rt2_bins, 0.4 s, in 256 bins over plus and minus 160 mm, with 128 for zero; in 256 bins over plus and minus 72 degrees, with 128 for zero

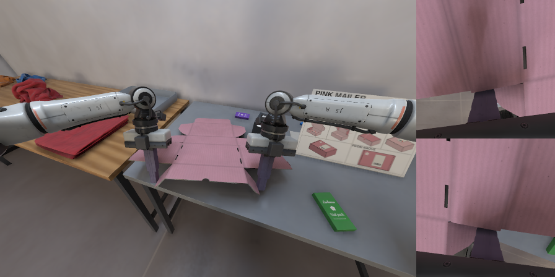R 401 -170 833, -37 7 -93, -6 -100 -5, 0. L 427 180 834, -38 -2 -93, -9 -99 6, 0. Base. Head 0 40. Camera 155 0 1237, 77 0 -64, 0 -100 0

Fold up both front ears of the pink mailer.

0 130 161 142 147 124 117 255 125 94 142 109 128 139 255 128 128 128 128 128
